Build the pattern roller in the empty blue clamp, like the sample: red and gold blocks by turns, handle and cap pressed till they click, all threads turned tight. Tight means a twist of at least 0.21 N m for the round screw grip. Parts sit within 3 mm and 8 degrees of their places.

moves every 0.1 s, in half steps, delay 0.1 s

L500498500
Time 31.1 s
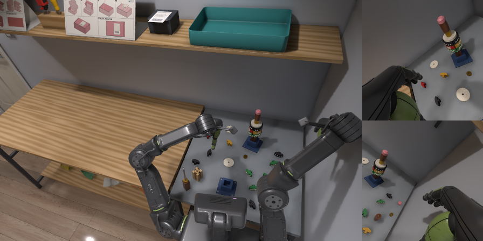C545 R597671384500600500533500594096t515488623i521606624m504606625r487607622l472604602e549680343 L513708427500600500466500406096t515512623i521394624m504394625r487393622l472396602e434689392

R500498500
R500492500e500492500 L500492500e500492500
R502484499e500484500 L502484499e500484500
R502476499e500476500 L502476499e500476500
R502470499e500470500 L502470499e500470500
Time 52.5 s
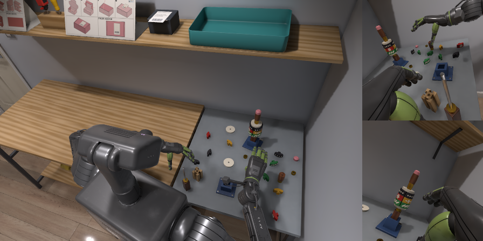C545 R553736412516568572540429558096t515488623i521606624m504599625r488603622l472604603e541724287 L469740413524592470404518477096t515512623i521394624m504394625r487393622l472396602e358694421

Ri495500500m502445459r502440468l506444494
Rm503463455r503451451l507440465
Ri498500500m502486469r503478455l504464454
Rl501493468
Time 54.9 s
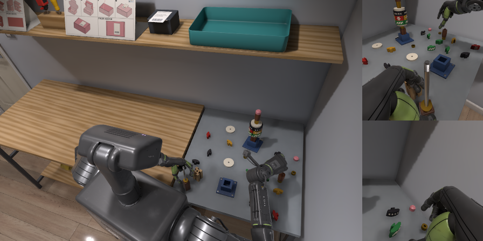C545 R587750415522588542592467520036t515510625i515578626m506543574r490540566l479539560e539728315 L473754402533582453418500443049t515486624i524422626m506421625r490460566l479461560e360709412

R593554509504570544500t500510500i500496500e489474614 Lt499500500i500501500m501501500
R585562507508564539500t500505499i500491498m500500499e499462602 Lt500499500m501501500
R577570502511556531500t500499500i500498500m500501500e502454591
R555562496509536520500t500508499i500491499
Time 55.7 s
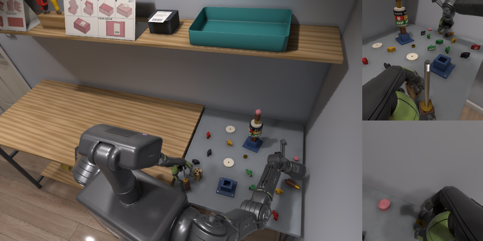C545 R609770416513591539595500467016t516525624i516568625m506544574r490540566l479539559e538718341 L472754402533582453418500443045t515483624i524423626m507423625r490460566l479461560e360708412

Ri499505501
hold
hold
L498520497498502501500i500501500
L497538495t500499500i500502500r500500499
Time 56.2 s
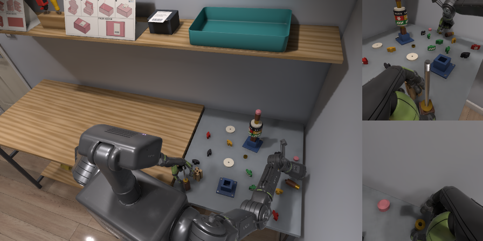C545 R610770416514591539595500467023t515520624i515573626m506544574r490540566l478539560e538717341 L472754402533582453418500443045t515483624i524423626m507423625r490460566l479461560e360709412

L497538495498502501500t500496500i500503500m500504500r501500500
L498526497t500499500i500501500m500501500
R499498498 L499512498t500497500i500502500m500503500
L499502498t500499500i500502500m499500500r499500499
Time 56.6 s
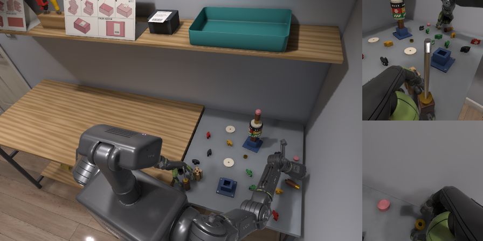C545 R610770416514591539594500467023t515520624i515573626m506544574r490540566l478539560e538717341 L472762402531582452417499444041t515481624i524426626m507425625r491460566l479461560e361710411

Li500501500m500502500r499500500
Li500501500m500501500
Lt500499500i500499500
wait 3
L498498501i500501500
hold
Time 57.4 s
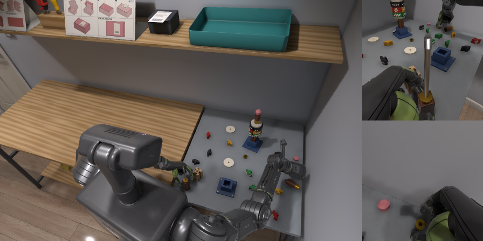C545 R610770416514591539595500467023t515520624i515573626m506544574r490540566l478539560e538717341 L472762402531582452417499444038t515480624i524426626m506427625r490460566l479461559e361710411

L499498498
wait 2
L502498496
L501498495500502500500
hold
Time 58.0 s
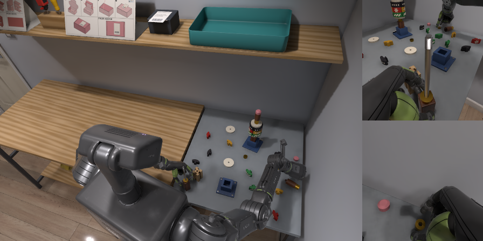C545 R610770416514591539595500467023t515520624i515573626m506544574r490540566l478539560e538717341 L472762402531582452417499444038t515480624i524427626m506427625r490460566l479461559e361710411

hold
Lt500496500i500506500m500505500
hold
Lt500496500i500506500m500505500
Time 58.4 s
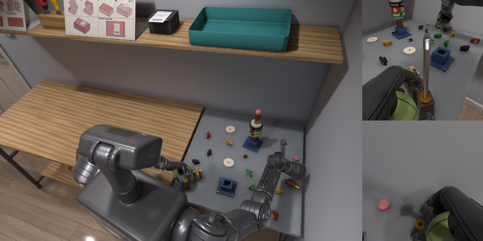C545 R610770416514591539594500467023t515520624i515573626m506544574r490540566l478539560e538717341 L472762401531582451417499445031t515477624i524432626m506430625r490460566l479461559e361710412

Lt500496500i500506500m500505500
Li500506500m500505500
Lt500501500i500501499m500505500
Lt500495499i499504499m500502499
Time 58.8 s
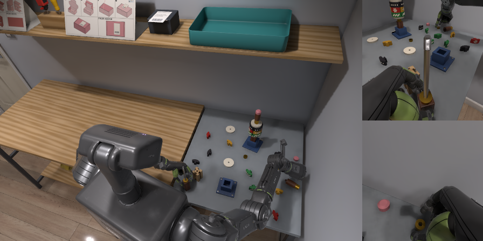C545 R610770416514591539594500467023t515520624i515573626m506544574r490540566l478539560e538717341 L472762401531582451417499445026t515477625i524436626m507436626r490460566l479461559e361710412

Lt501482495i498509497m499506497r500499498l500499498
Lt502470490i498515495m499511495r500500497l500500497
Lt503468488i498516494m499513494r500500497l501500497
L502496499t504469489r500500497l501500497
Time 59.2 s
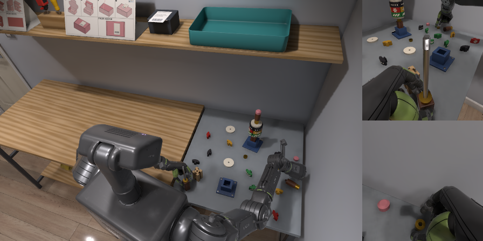C545 R610770416514591539594500467023t515520624i515573626m506544574r490540566l478539560e538717341 L472762401531582451417499445022t515473624i524437625m506436625r490460563l479461557e361710411

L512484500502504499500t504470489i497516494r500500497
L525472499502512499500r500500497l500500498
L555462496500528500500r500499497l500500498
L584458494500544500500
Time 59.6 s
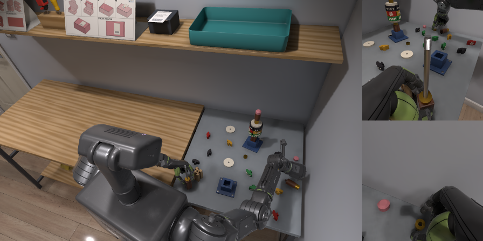C545 R609770416514591539594500467023t515520624i515573626m506544574r490540566l478539560e538717341 L478758401526582449411499454022t515473624i523437625m506436625r490460559l479461554e368710417

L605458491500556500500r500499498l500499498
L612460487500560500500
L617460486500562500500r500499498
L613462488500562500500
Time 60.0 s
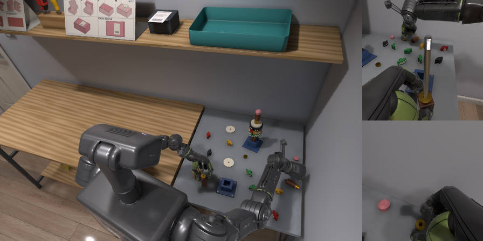C545 R610771417514591539594500467023t515520624i515573626m506544574r490540566l478539560e538718341 L501750399501582442400499496022t515473624i523437625m506436625r490459557l478460552e400708427

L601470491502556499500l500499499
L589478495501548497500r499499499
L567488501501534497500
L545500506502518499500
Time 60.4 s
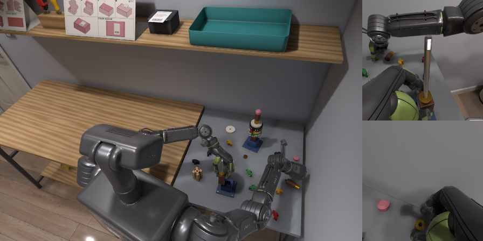C545 R610771416514591539594500467023t515520624i515573626m506544574r490540566l478539560e538718340 L520745398481581445405500532022t515473624i523437625m506436625r490458556l478459551e432702422

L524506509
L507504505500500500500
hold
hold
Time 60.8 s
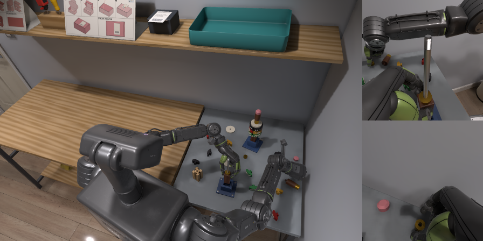C545 R610770416514591539594500467023t515520624i515573626m506544574r490540566l478539560e538718340 L523746400479581446406499535022t515473624i523437625m506436625r490458556l478459551e438701419

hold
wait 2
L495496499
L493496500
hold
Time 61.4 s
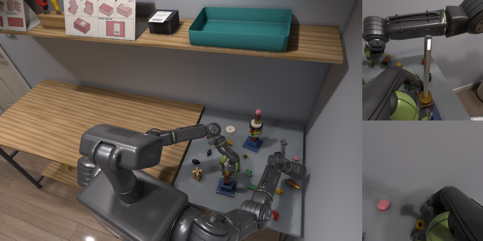C545 R610771416514591539595500467023t515520624i515573626m506544574r490540566l478539560e538718340 L523746400480582446406499534022t515473624i523437625m506436625r490458556l478459551e438701420

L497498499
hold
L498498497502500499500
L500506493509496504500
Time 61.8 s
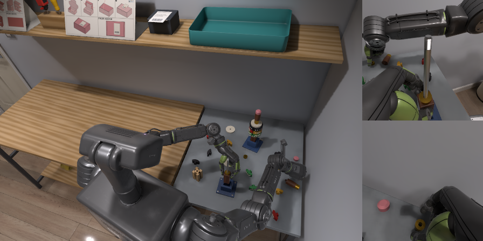C545 R610771416514591539595500467023t515520624i515573626m506544574r490540566l478539560e538718340 L523746400480582446406499534022t515473624i523437625m506436625r490458556l478459551e438701420

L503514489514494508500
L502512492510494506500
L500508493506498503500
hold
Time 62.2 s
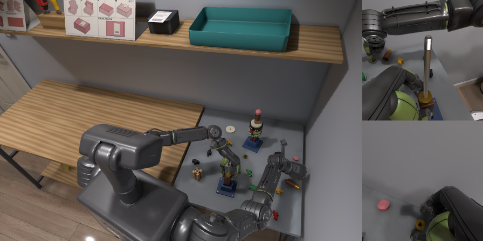C545 R610771416514591539594500467023t515520624i515573626m506544574r490540566l478539560e538718340 L524749398478584451405493531022t515473624i523437625m506436625r490458556l478459551e438701420

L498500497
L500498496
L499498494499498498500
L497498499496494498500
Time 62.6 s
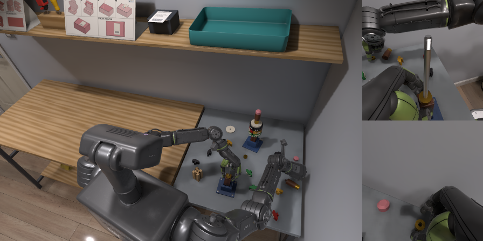C545 R610771416514591539594500467023t515520624i515573626m506544574r490540566l478539560e538718341 L524750397477585452405492531022t515473624i523437625m506436625r490458556l478459551e438701419

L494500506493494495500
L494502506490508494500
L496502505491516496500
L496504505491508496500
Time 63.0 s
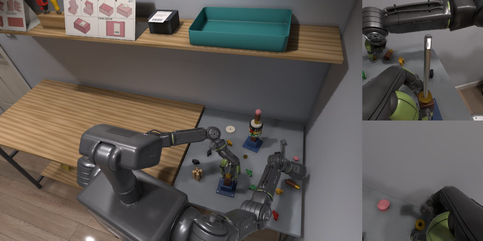C545 R610770416514591539595500467023t515520624i515573626m506544574r490540566l478539560e538718341 L524751398478582447406497534022t515473624i523437625m506436625r490458556l478459551e439702418

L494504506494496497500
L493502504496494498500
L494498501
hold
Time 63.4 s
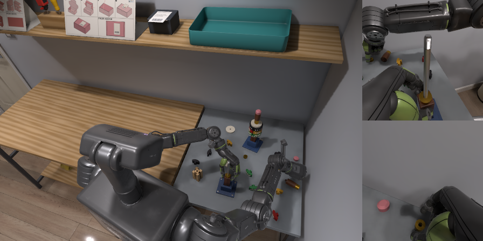C545 R610770416514591539594500467023t515520624i515573626m506544574r490540566l478539560e538718340 L523752399481581444405500532022t515473624i523437625m506436625r490458556l478459551e438703418

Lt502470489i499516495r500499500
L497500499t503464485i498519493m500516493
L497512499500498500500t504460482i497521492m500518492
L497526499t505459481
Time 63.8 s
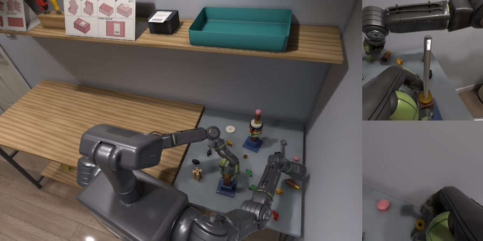C545 R610771416514591539595500467023t515520624i515573626m506544574r490540566l478539560e538718340 L523752399481581444405500532022t515473624i524437625m506436625r490457556l478459551e438704417

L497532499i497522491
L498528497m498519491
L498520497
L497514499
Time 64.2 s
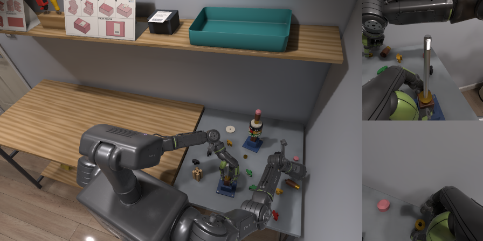C545 R610771416514591539595500467023t515520624i515573626m506544574r490540566l478539560e538718341 L523760399481581444405500531021t515473624i524437625m507436625r490457556l478459551e440706415

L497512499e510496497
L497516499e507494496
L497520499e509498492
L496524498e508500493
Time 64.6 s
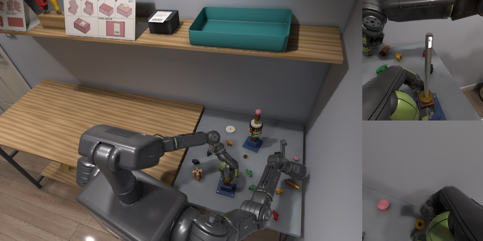C545 R609770416514591539595500467023t515520624i515573626m506544574r490540566l478539560e538717341 L523760399482580443405500532021t516473624i525437625m507436624r490457556l478459551e441705414

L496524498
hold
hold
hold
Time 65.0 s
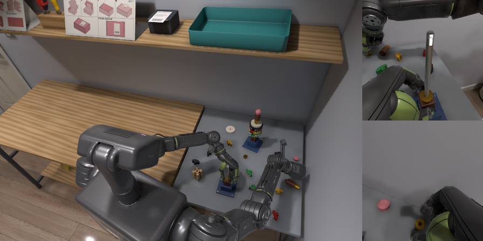C545 R609770416514591539595500467023t515520624i515573626m506544574r490540566l478539560e538717341 L524761399482580443405501532021t517473624i525437625m507437624r490457556l478459551e442704414

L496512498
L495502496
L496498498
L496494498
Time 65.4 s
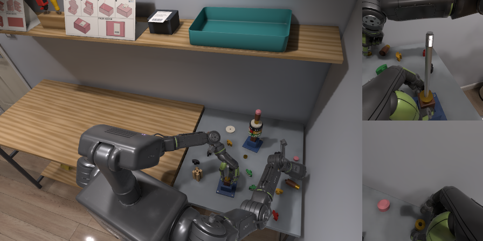C545 R610771417514591539595500467023t515520624i515573626m506544574r490540566l478539560e538717341 L524760399481580444405500532021t516473624i524437625m507437624r490457556l478459551e441704415

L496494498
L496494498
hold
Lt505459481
